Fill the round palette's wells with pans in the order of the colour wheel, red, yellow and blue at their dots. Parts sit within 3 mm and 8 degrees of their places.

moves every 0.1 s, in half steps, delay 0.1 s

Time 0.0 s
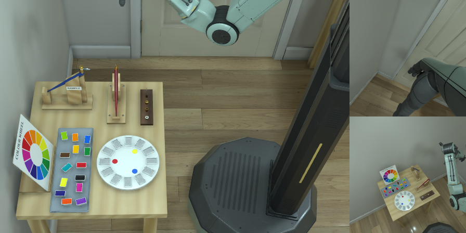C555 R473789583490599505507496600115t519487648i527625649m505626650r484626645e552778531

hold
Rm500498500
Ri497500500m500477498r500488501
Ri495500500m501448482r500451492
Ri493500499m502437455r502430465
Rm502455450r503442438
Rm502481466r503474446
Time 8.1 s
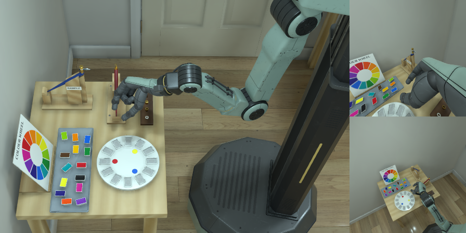C555 R474832487448574458437500578017t520530648i520581650m508553590r487548579e583852513

R488506499500506500500i500501500
R476514496501512498500t500496500i500504500
R460522493502516499500
R446528491503518497500i499503500
R432534490501520496500
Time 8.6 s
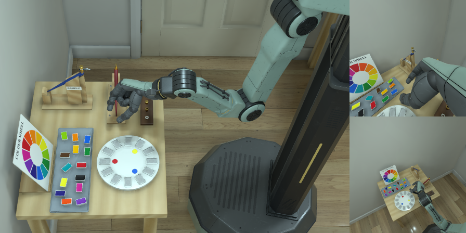C555 R469835487446575462443500582022t520528648i520584650m508553590r487548579e580851511

R424538489501520496500
R420542488502520499500
R420542488502520499500
R420542490501520496500
R420540490501520496500
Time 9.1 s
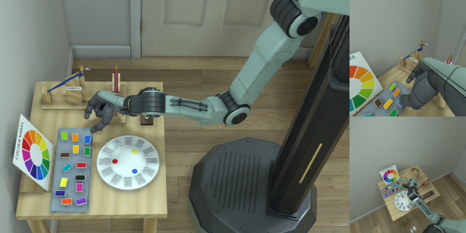C555 R448846484442578474460500591023t519526648i520585650m508553590r487548579e565846504

R430534491502520499500
R444528491502520499500
R462518494501516498500
R476510496501510498500
R488506499
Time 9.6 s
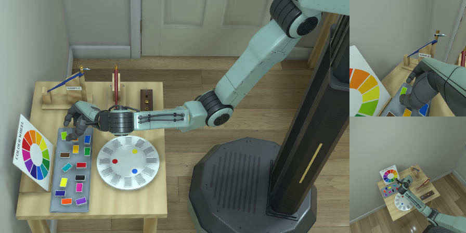C555 R431855482441579486477500597023t519526648i520585650m508553590r487548579e549837496

R498502499500502500500
hold
hold
hold
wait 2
R494516507498502506500
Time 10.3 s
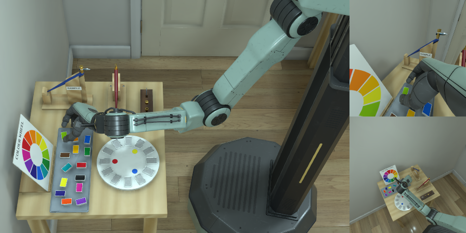C555 R429855482441580487479500598023t519526648i520585650m508553590r487548579e548836495

R491532510497502512500
R493534509
R497526503
R499518502
R500512500i500501500
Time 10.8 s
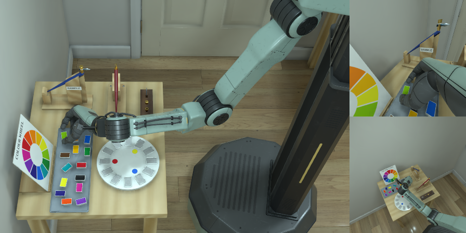C555 R428862484437577487480500598023t520526648i520585650m508553590r487548579e550838497

R500512500500500500500
Ri499502500
Rt498500501
hold
Ri499502500
R499508502i499502500
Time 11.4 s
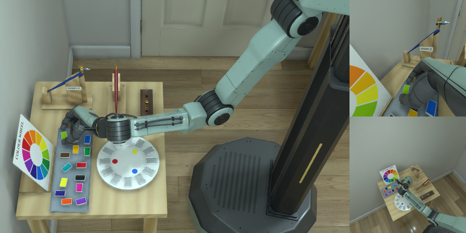C555 R428862484436576487480500598022t521527649i520585650m508553590r487548579e550838497

R499504502t497499500
hold
Ri499503500
hold
Rt497499499i499503500
Rt497502500i499501501
Rt499505500i500497501
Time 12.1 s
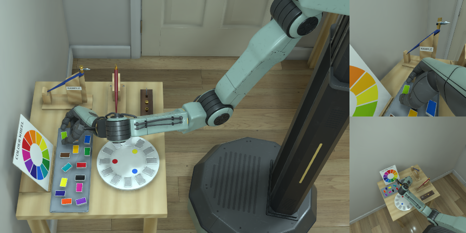C555 R428862484436576486480500598023t520527649i520585649m508553590r487548579e550838497

R499504502i500496500
Rt499506500i501494500
Rt499505500i501493500
R500504500t499505500
Rt499502499i500498499
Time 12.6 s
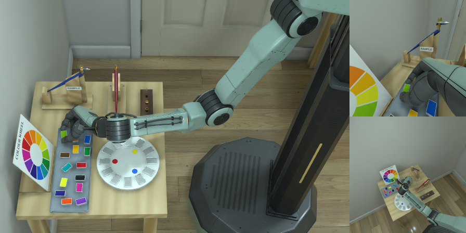C555 R428862484436576486480500598015t521532649i521580651m508552589r487548579e550838497

Rt499505498i500496498m500500498r500500498
R500502500m500500496r500500497
R500496500i501495499r500500496
R499486502m500500496
R499476502m500500497r500501497
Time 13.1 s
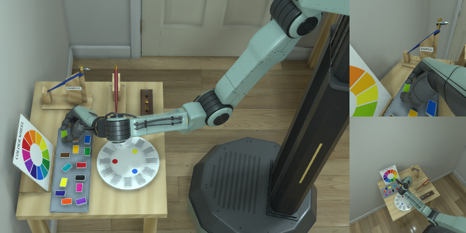C555 R428862484437576487480500598014t520533649i520579650m508553586r487548576e550838497

R502474501
R506474500502492499500
R513476497502480499500
R523480498501472498500
R534482499501466496500
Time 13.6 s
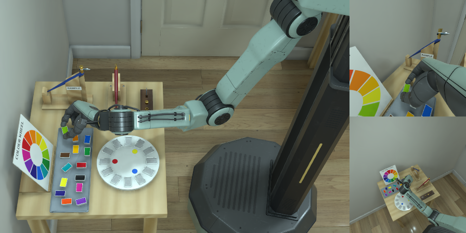C555 R429855483438577483473499596014t520533649i521579650m508553583r486549574e551839498

R540488497503464497500
R547496494503464497500t502505499m500500499
R550500493501462496500
R550500493501462496500
R548498492501464496500
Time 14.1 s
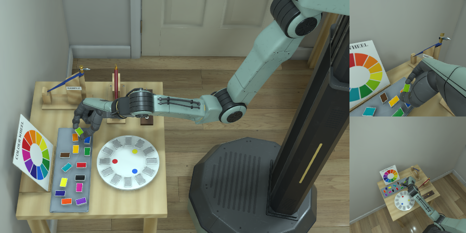C555 R443853481452580464439499579014t521533649i521579650m508553582r486549574e563846506

R548498492501464496500
R548500492501464496500
R548502492501464496500
R548500492501462496500
R548500492501462496500
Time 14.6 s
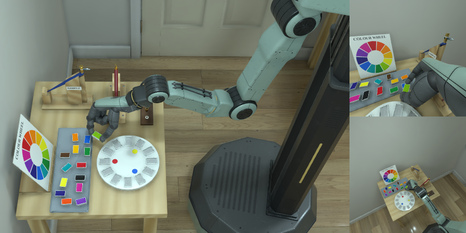C555 R457853478469582451416500554014t521533649i521579650m508553582r486549574e574850512

R546500492501464496500
R546500490501464496500
R548500490502464494500
R548500492502464494500
R546500490502462494500
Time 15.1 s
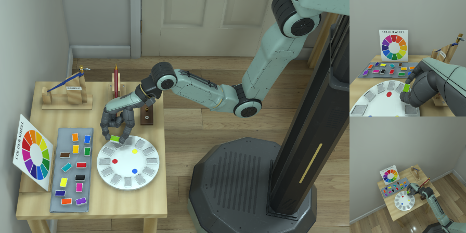C555 R471852475490584446402503522014t521533649i521579650m508553582r486549574e579851516

R546500490501462496500
R546500490501464496500
R546502490502464494500
R546504490502462494500
R544506489502462494500
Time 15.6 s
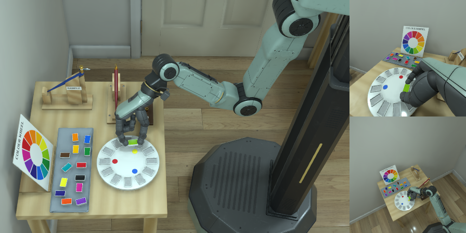C555 R485853473512584448401506487014t521533649i521579650m508553582r486549574e580851518

R540510490502464494500
R531512492504466495500
R522510494501472496500
R514508495501480498500
R507504498501490498500
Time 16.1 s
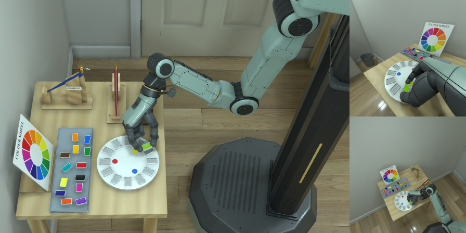C555 R495855471530585456410510457014t521533649i521579650m508553582r486549574e577851518

hold
hold
hold
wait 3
R502510501500492500500
R504516501501486498500
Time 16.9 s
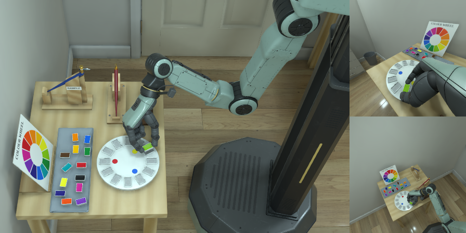C555 R496856471532585457412510454014t521533649i521579650m508553582r486549574e576850518

R502516501
R500510500
R500506500
R499502498499498504500
R500502500495498509500
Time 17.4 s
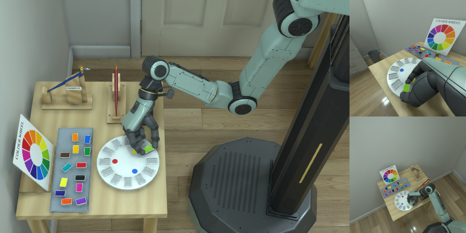C555 R496859471535584459414511450014t521533649i521579650m508553582r486549574e576850518

R502502501492498512500
R504502501492498508500
R502502501492500500500
R497504503486500492500
R496506505479500486500
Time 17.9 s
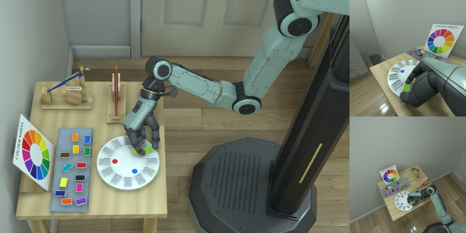C555 R497859470531583453415503448014t521533649i521579650m508553582r486549574e580851519

hold
R499502502495500496500
hold
hold
Rt500504500i500497500
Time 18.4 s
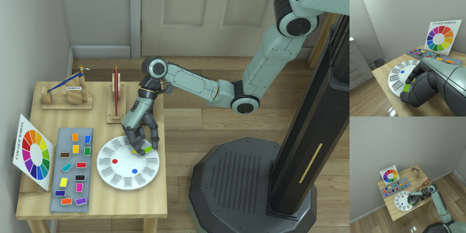C555 R496860471536576446415503447014t521533649i521579650m508553582r486549574e579851520

R500500500499500498500t500501500i500499500
Rt500500499i500501500
Rt500499500
R500500500t500499500i500501500
R500498500t500499500i500502500
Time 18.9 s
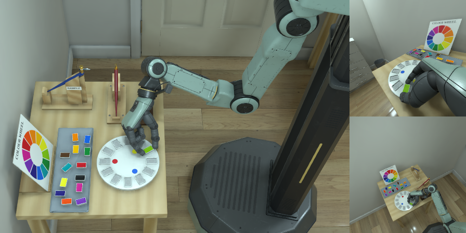C555 R496860471537576446415504447016t521531649i521579650m508553582r486549574e579851520

R500492500t500498500i499503500
R500486500m500500501r500500501
R500480500t499499500i499502500m500500503r500499503
R498476501500502500500m500499504r500499505
R489478503502508501500m500499504
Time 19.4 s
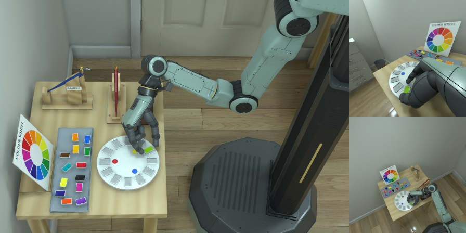C555 R496856471536576446415504448019t520529649i520583650m508552584r487549576e578851520

R478486506503514503500m500500503r500500503
R460490510507520504500m500500503
R444492514510524503500m500501502
R429494518510526503500
R418496519511528505500
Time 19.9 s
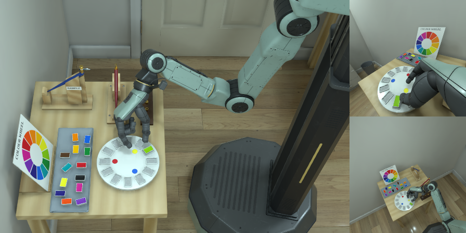C555 R485853474525580445407504463019t520529649i520584650m508552589r487548579e574850520

R416498520511528505500
R416500520511528505500
R416500520511528505500
R416502520511528505500
R427506517511528505500
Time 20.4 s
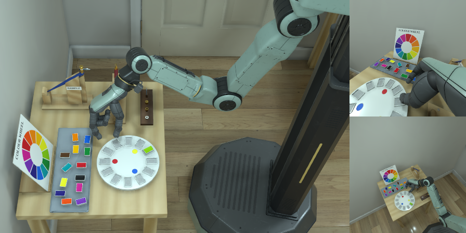C555 R461853480509585449401503489019t520529649i520584650m508552589r487548579e562846519

R441510513511526507500
R460510510509522507500
R476508506505514504500
R489504501503508503500
hold
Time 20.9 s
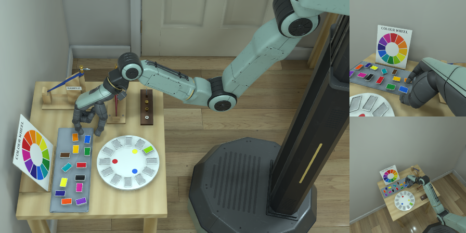C555 R448855483497589454400500508019t520529649i520584650m508552589r487548579e557844517

hold
hold
hold
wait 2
R497504497t499503500i500496500
R492508492501500498500t499505500i500495500
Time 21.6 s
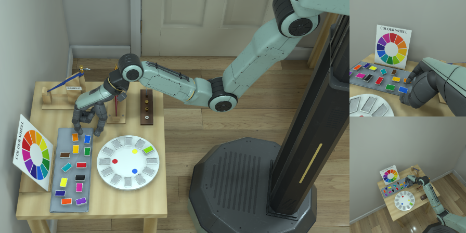C555 R448855483496589455400499509019t520529649i520584650m508552589r487548579e558844516

R492512492t500505500i501495500
R494514492i500497499
R495518495t500503499i500496499m500500497r500500497
R499520498t500499500i499500500m500500501r500500501
R501518498t500502500i500498500m500500499r500500499
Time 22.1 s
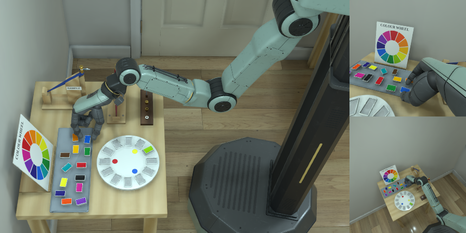C555 R446858481496589455400500509011t519535649i521578650m508552589r487548579e557844516

R501512498t500502500m500500498r500500498
R500508500i500497499m500500496r500500496
Rt500499500i500502500m499500502r500500502
Rm499500503
Rt500498500
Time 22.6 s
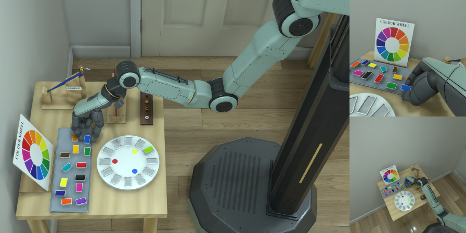C555 R446862481496589455400500509008t520537648i521575649m508552586r487548577e558844516

Ri499503501m500500501
R500502500t500501500
R500504500t500504500i500499500m500500499r500500498
Rt500499500i500501500m500500501r500500501
Rt500498500r500500501
Ri499502501r500500501
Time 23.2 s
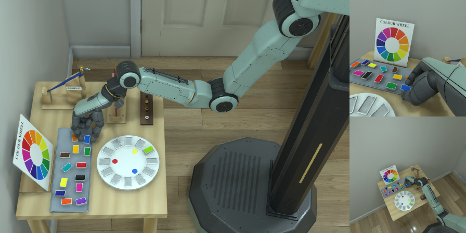C555 R446862481496589455400500509008t520537648i521576650m508552589r487548579e558845516

hold
hold
hold
Ri499503501
hold
hold
hold
Ri499504500
hold
hold
hold
hold
Ri498504501
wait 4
Ri498505501
hold
hold
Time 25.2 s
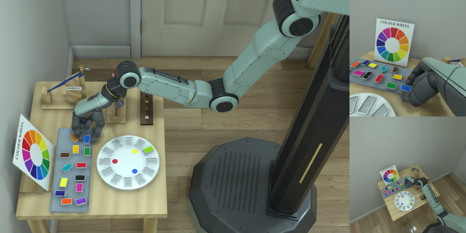C555 R446862481496589455400500509011t520535648i521577650m508552590r487548580e558845516

hold
hold
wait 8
Ri499504500
hold
hold
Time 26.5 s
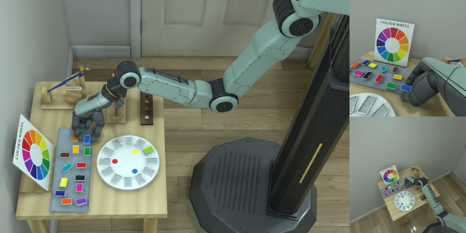C555 R446862481496589455400500509011t520535648i520578650m508552590r487548580e558845516

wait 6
Ri499504501
hold
hold
hold
hold
hold
Ri499503501
hold
hold
hold
hold
hold
R500504500
R500498500
R498490499
R498480499
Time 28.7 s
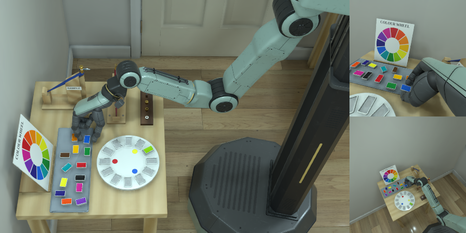C555 R446861481496589455400500509012t520535648i520580651m508552590r487548580e558845516

R502472499500498500500i500498499
R511470491500494500500
R520472481503486497500
R534478468505480495500i500499500
R550484456505476495500
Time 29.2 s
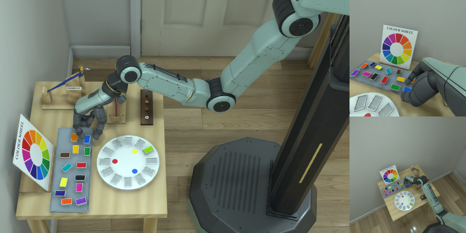C555 R449855478499590456400501503011t519535648i520578650m508552590r487548580e556843515

R565492443506474493500
R576496436506474493500
R578498434504474493500
R579500433504474493500
R579502433504474493500
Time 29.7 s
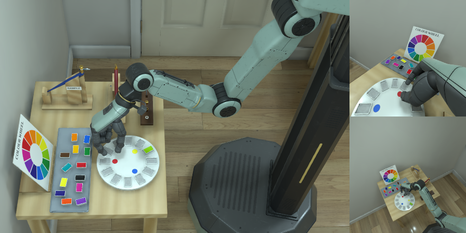C555 R469852462515592463403507478011t519535648i521577650m508552590r487548580e560845511

R576504434504474493500
R566508441506474493500
R555512453506474493500
R536512466504480495500
R522510479501486496500
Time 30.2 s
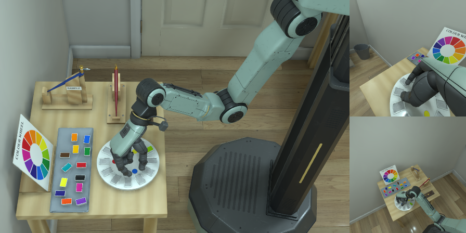C555 R487854447526592472410513458011t520535648i521577650m508552590r487548580e564846506

R511504491
hold
R500500500
hold
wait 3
R502510501
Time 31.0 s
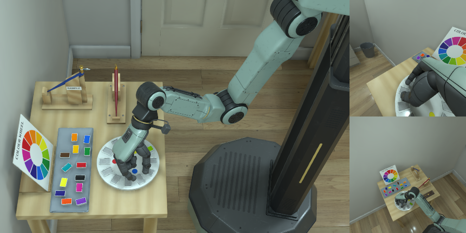C555 R490855444529592475413515452011t520535648i521577650m508552590r487548580e564846505

R502516501501498498500
R502516501
R500510500
R498506499499502502500
R498502499498500506500
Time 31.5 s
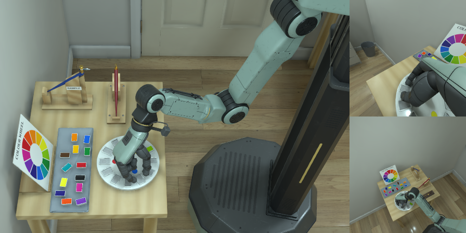C555 R490859444531592475414516452011t520535648i521577650m508552590r487548580e565846506

R502502501492498512500i500501500
R506502502487498517500
R506502502490500512500
R504500501493500502500
R499502502491500495500
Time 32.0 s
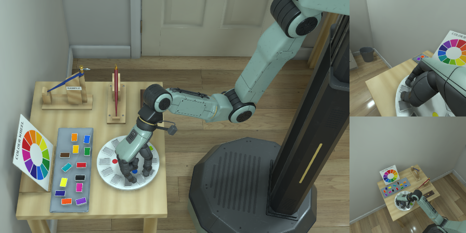C555 R491859444521593469413504451011t520535648i521577650m508552590r487548580e572849509

R497506503488500492500
R497504503489500493500
R499502502
R500502500500500500500
hold
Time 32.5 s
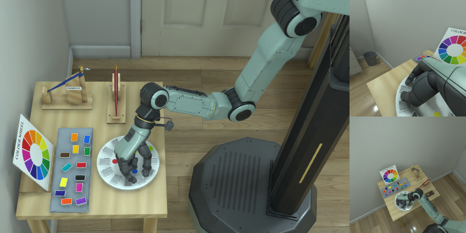C555 R490860445525589462413504450011t520535648i521577650m508552590r487548580e572849510

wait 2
R500502500498500499500t500501500i499499500m500500499
R500502500497500497500t500503500i500497500m500500497r500500497
Rm500499496r500500496
Rt500499500i500501500m500500501r500500501
R502500501
